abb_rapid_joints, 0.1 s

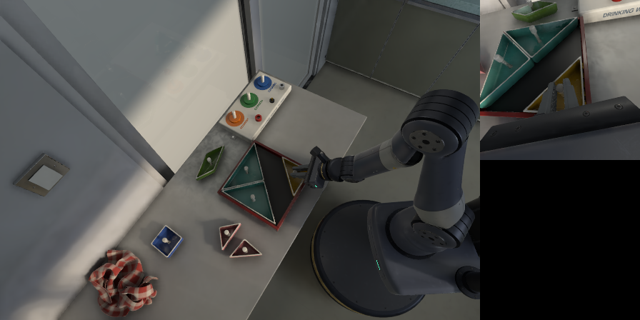R joints 42 34 128 153 31 11, 402 -239 60, 68 -30 -67, -40 -92 1, 15. Torso joints 483. Base. Camera 515 139 1006, 8 -43 -90, -99 5 -11
MoveAbsJ [42.3,33.7,127.6,152.5,30.9,11.1], vmax, fine, tool0;
g_MoveTo 14.7;
Set_torso [482.9];
Set_base [0.0,0.0,0.0];

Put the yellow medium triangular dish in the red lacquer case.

MoveAbsJ [42.3,33.8,127.6,152.6,30.9,11.0], vmax, fine, tool0;
g_MoveTo 26.7;
Set_base [-0.2,-0.2,0.0];
